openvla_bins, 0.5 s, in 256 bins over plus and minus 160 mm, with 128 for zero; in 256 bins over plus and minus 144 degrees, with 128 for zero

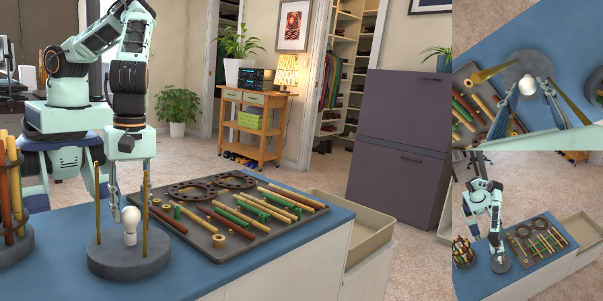R -206 129 702, -6 97 24, -89 6 -45, 43. Base. Camera 1131, 7 -96 -25

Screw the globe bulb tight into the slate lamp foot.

128 128 128 128 128 128 98 128 128 128
